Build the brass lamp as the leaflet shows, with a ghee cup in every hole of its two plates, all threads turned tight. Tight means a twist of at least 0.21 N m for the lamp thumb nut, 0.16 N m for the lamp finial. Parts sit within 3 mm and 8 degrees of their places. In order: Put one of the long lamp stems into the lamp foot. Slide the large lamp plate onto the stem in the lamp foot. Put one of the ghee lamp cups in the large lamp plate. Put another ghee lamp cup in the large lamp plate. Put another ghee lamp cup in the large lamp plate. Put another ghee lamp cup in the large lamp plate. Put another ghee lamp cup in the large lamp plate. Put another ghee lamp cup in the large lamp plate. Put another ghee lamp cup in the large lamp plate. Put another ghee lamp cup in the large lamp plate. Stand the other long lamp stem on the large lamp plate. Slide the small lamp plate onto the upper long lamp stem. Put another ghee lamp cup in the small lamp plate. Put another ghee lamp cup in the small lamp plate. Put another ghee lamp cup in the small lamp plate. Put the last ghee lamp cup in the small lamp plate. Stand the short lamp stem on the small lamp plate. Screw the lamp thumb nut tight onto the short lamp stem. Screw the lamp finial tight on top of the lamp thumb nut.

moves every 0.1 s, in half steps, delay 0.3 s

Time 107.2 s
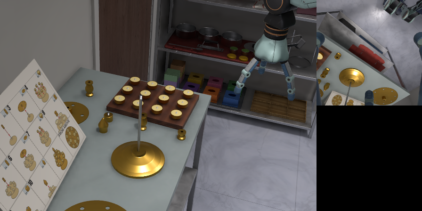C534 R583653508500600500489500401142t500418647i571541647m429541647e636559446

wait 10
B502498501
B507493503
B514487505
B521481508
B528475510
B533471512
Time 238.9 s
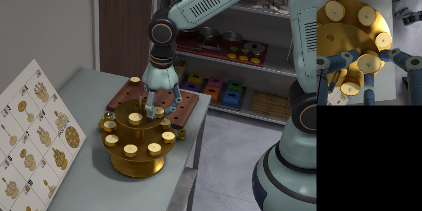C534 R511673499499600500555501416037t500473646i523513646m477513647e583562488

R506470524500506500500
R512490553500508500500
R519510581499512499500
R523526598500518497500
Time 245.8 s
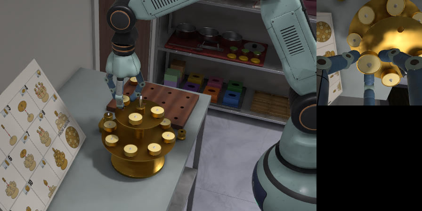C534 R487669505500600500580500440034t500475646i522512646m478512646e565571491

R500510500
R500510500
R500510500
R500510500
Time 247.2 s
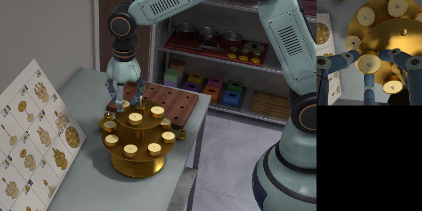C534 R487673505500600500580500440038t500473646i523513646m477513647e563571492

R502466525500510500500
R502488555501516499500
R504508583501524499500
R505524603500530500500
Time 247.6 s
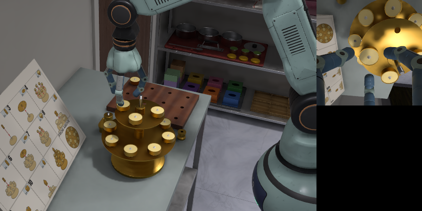C534 R487665506500600500578500438054t500465646i530517646m470518647e566570492

R507534610500534500500
R506538607500538500500
R505540609501540501500
R505540609501542501500
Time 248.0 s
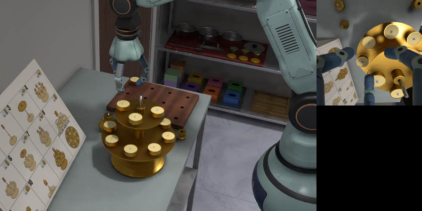C534 R488668525500600500565500424055t500465646i531517646m469518647e564572497

R508540609503544500500
R508540609503544500500
R506540607501542501500
R507540610501542501500
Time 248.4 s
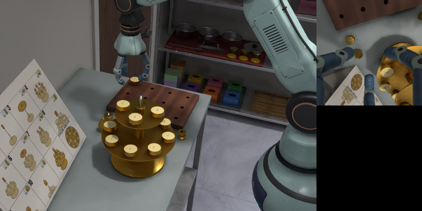C534 R489676549500600499538499408055t500465646i531517646m469518647e558578508

R505540609501542501500
R506540607503540500500
R505542606503536500500
R505546600501532501500
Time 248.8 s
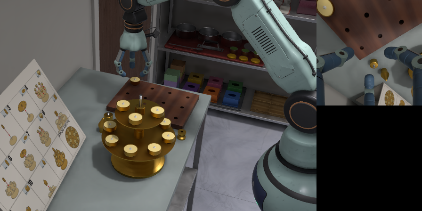C534 R490685573500600500507500400055t500465646i531517646m469518647e553588522

R504550589501528501500
R502552564501522501500
R502552537501516501500
R501546514
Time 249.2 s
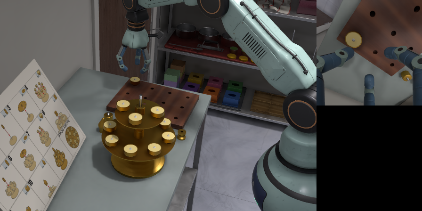C534 R491695595500600500480500402055t500465646i531517646m469518647e550602536

R500538503
R497522500
R499508499
hold
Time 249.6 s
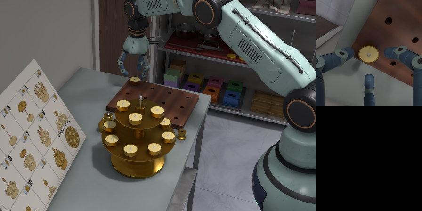C534 R491705602500600500471500404055t500465646i531517646m469518647e548613543

hold
R500512500t500506500i495497500m504497500
R501524501t500510500i491495500
R501524501t500505500i496498500m505497500
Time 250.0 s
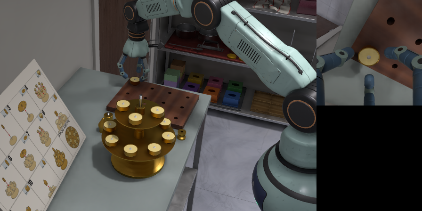C534 R491707602500600500471500404055t500465646i531517646m469518647e548614544

R499518501t500505500i496498500m505498500
R500512500500502500500i497499500m505498500
R500508500i497498499m503499499
Rt500506498i492495497m507496497
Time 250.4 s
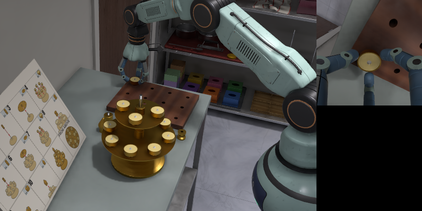C534 R491711603500600500471500404042t500472646i525514647m474515647e547616544

Rt500507497i491495496m508495496
hold
Rt500506498
R500496500
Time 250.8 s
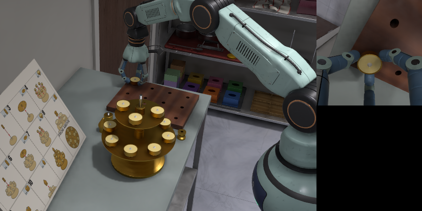C534 R491713603500600500470500404035t500475646i522513646m477513646e547617544

R500480500i493496498m507496498
R500462497t500505498
R502450480500496500500
R505442461500492500500m506497498
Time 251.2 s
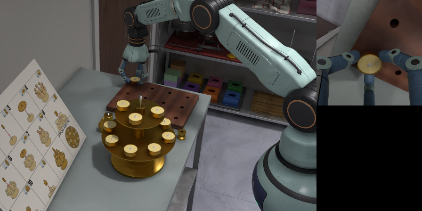C534 R491712603500600500470500404034t500475646i522513646m477513646e547617544

R506434439500490500500
R507428420499486499500
R509428412499484499500i492496497m507496497
R510432410499484499500
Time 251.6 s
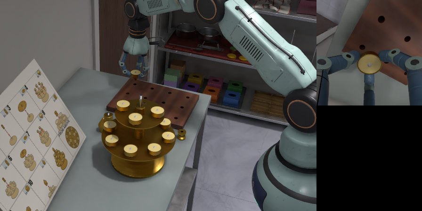C534 R492701597499600501474500403035t500475646i522513646m477513646e549609540

R510434407499482499500
R510438404499480499500i493496497
R510442402499480499500
R510446399499480499500
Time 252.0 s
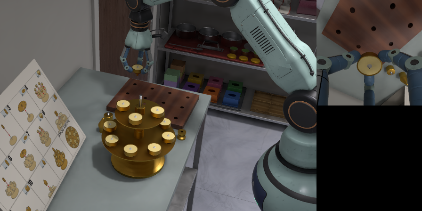C534 R494685578500600501486500401034t500476646i521512646m478513646e554590527

R509454396499480499500
R511462395499480499500
R511470392499480499500
R510474389499482499500
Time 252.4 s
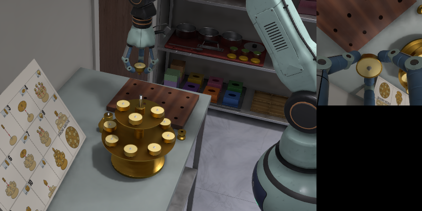C534 R497673556500600501501501400033t500476646i521512646m478513646e561577513

R511480392499484499500
R511486395499486499500
R509492409499488499500
R506500430497492500500
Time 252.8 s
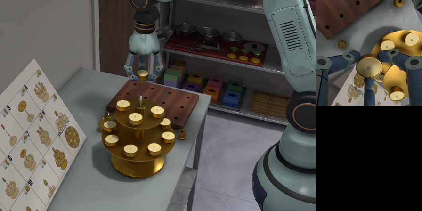C534 R499667533500600501514501401033t500476646i521512646m478513646e570569500

R502512459497496500500
R500522482
R501516496
hold
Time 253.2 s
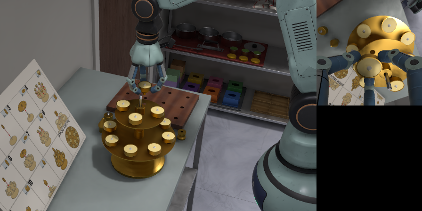C534 R501666515500600501522501402033t500476646i521512646m478513646e576565493

R500500500
hold
hold
R500502500
R501504501
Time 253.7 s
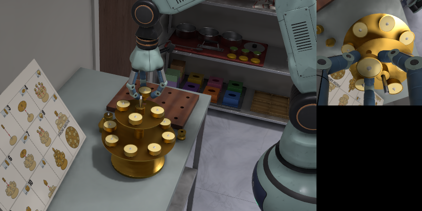C534 R502669514500600500522500403033t500476646i521512646m478513646e575565492

R501506501
R500508500i494497498m506496498
R500508500
R500508500
R500510500
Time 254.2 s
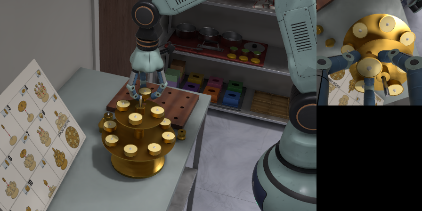C534 R502670514500600500522500403033t500476646i521512646m478513646e575566493

R500510500
R500508500
R500508500
R500510500
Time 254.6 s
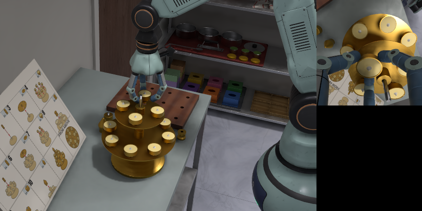C534 R502672514500600500522500403033t500476646i521512646m477513646e574566493

R500510500
R500510500
R500508500
hold
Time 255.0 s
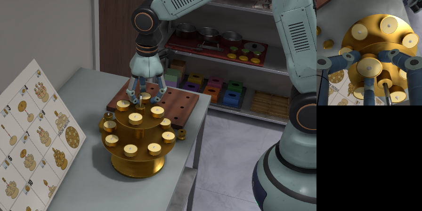C534 R502674514500600500522500403033t500476646i521512646m477513646e573566493

R500502500
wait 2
R500500500t500504499i496498499m504497499
R500496500t500501500i498499500m502499500
Rt500499500i501501500m499501500
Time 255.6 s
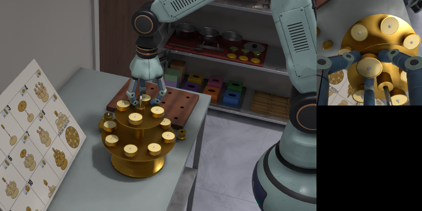C534 R502675514500600500522500403033t500476646i521512646m478513646e572567493

R500492500t500497500i503501500m498501500
R500472500t500495500i504502500m496502500
R500454503500504500500t500491500i508505500m493504500
R508452512500510497500
R513462528498518496500
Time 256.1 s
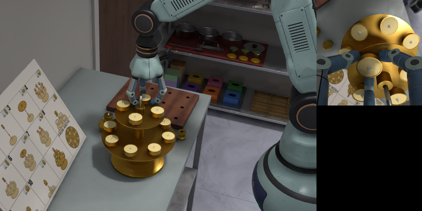C534 R502674514500600500522500403037t500474646i522513646m476514646e573567493

R524486554498530493500
R540514573499540492500
R552546571499548489500
R563570553501554487500
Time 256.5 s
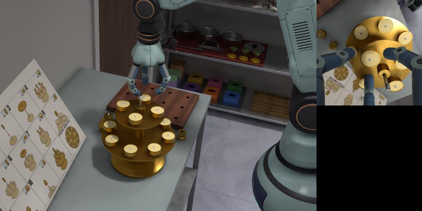C534 R503665517501600500515499401053t500465646i530517646m470517646e577565493

R565586529503558484500
R569594510505562483500
R565598499506558484500
R561600495506554487500
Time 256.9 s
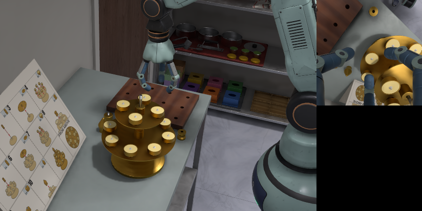C534 R514674531508600497480499402054t500465646i530518646m469518646e575566498

R545594494506544490500
R530584497505532491500
R515568498502518494500
R506548500503508497500
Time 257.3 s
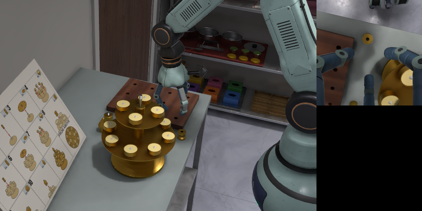C534 R528695532518598494440506420054t500465646i530518646m469518646e568571504

R501524499
hold
R500500500
hold
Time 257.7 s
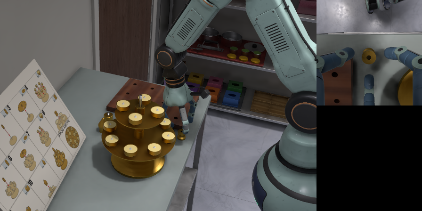C534 R533710532522597494428511431054t500465646i530518646m469518646e560577509

R499502501t500504500i497498500m504498500
R499516501
R500528503i497498500m504498500
R501528501t500504500i497498500m504498500
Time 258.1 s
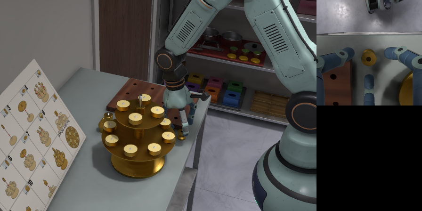C534 R533711532522597494428512431054t500465646i530518646m469518646e559577509

R501522501i497498500m504498500
R500514500t500503500i497498500m504498500
R500508500t500503500i497498500m504498500
Rt500503500i497498500m504498500
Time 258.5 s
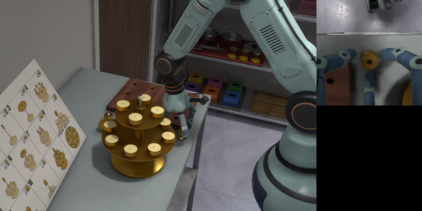C534 R533716532522597494428512431045t500470646i527516646m473515646e556580511

Rt500503500i497498500m504498500
R500500500t500503500i497498500m504498500
Rt500503500i497498500m504498500
Rt500503500i497498500m504498500
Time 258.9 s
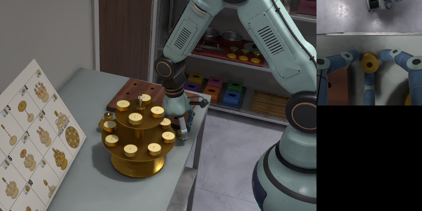C534 R533718532522597494428512431036t500474646i523513646m478513646e555581511

Rt500503500i501501500m504498500
Rt500503500m504497500
Rt500503500m504497500
Rt500498501m502499500
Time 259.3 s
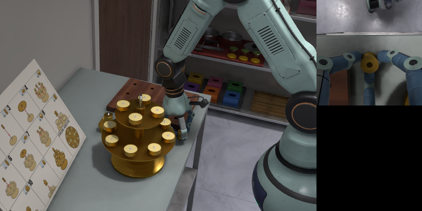C534 R533718532522597494428512431028t500478646i520511646m483510646e555581511

Rt500502499i496498499m504497498
Rt500504498i493496497m506496496
Rt500505498i492496497
hold
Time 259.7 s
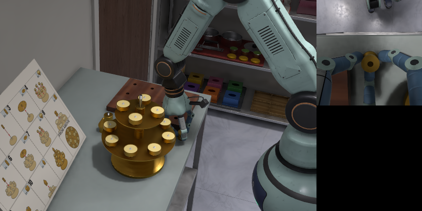C534 R533718532522597494428512431025t500480646i522513646m486508647e555581511

Rt500504498i494496498m505498498
Rt500505498i493495497m506498497
R500498500
R500480500
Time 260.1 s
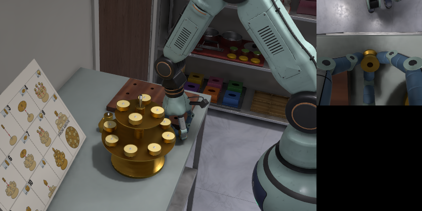C534 R533718532522597494428512431019t500482645i518511645m489506645e555581511

R500454500m506498497
R497426497500496503500
R494404495500490506500t500505498i493495497m507498497
R487394488502488507500t500506497i491494496m508497496
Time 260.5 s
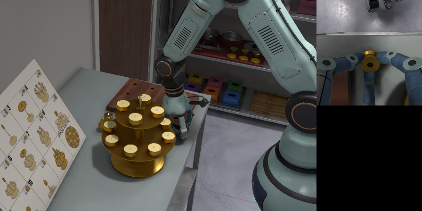C534 R533715532521597494428512431018t500482645i518511645m489506644e558579510

R479392481502486507500t500507497i490493495m510496495
R469394472501484508500t500508497i489492495
R463400467501484508500
R457404462501484508500t500507497i489493494
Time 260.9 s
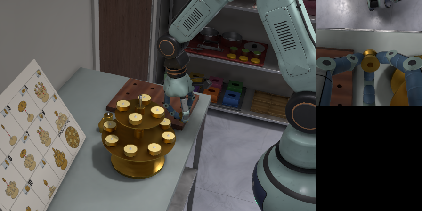C534 R531697531518598496432509428017t500483645i518510645m489506644e569570503

R451408456499484510500
R445414451499484510500
R439424448499486510500
R431438442499486510500
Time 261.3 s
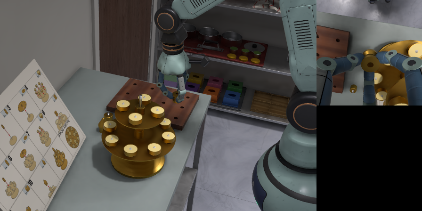C534 R523675524511599499440506420017t500483645i518510645m490506644e581563494

R428450439499488510500
R437468447499490507500
R451486456499494504500
R469506472497496503500
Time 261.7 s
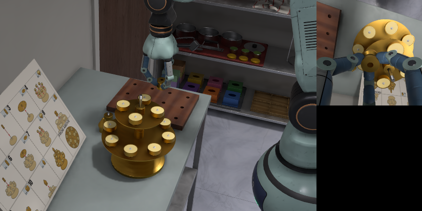C534 R510658512504600500450502414016t500483645i517510645m490506644e585562490

R485520490499498501500
R496518499
R500508500
hold
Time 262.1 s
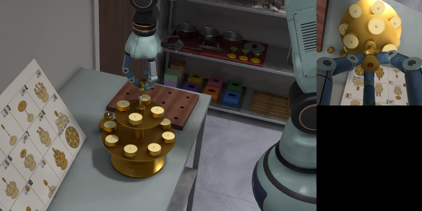C534 R499654502501600500454500411016t500483645i517510645m490506644e580563489

hold
hold
R497500500
R494502500499500499500
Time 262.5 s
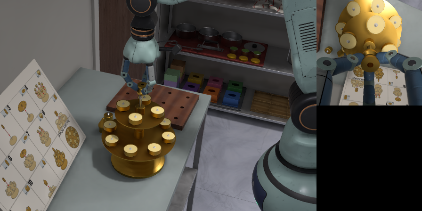C534 R499657502500600500455500411016t500483645i517510645m490506644e579564489

R494504500500500497500
R496504502500500497500
R497506500500500497500
R500508500i489492494m509497496
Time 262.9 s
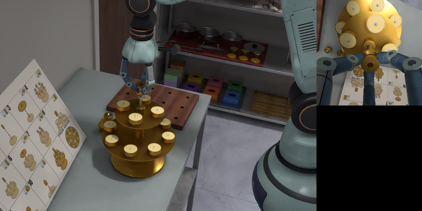C534 R498657502501600499455500411016t500483645i517510645m490506644e578564489

R500510500
R500510500
R500510500
R500510500
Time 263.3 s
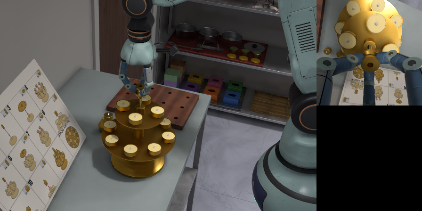C534 R498658502502600499455501411017t500483645i517510645m489506645e576565489

R500506500
hold
R500500500
hold
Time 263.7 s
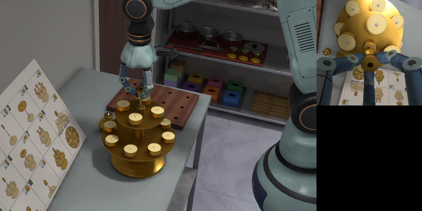C534 R498661502503600499455501411016t500483645i517510645m490506645e576565489

R500502500
R500510500
R500522500
R500528500
R499530501
R500524500
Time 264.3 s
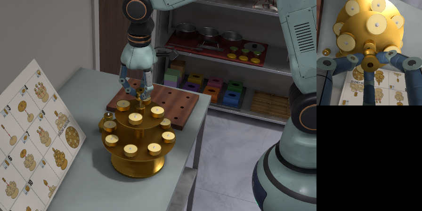C534 R498662502502600499455501411016t500483645i517510645m490506645e575565490

R500516500t500506497i491494495m506499497
R500508500t500504498i493495497m504501499
hold
Rt500505498i491494496m506499498
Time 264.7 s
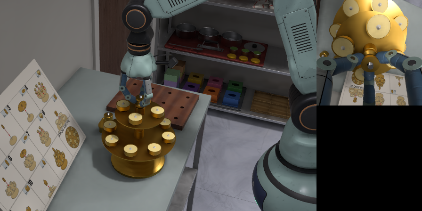C534 R498668502503600499455501411016t500483645i518510645m490506645e573566490

Rt500507497i489493495m507498497
Rt500506497i491494495m506498497
Rt500502499i496498498m502499499
R500500500t500499500i501500500m499501500
R500496500t500497500i503501500m497502500
R500492500t500495500i504502500m496503500
R500476500t500486501i512507501m484509501
R499458501500498500500t500487501i512508501
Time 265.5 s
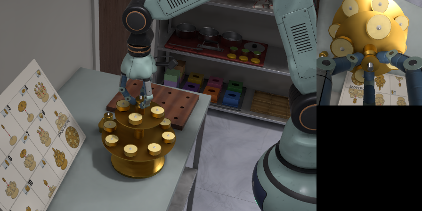C534 R498668502502600499455501411019t500482645i519511645m489506645e573566490

R496446507500494500500t500492501i507504501m488507501
R491444516500488500500i500501501
R481466537500484500500
R469494556500480500500t500499500i498499500
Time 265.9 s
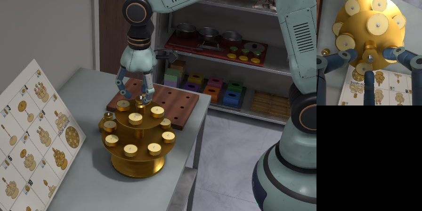C534 R497662502502600499456501410047t500468646i530517646m475514646e575566490

R459526573500474500500
R455548583499468501500
R457564582499464501500
R459574576500462503500
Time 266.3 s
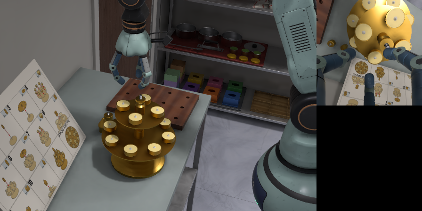C534 R492656512502600500468500405049t500467646i529517647m472516646e573567492

R463582572502460504500
R466588566500460503500
R467592561501462501500
R468594560503464503500
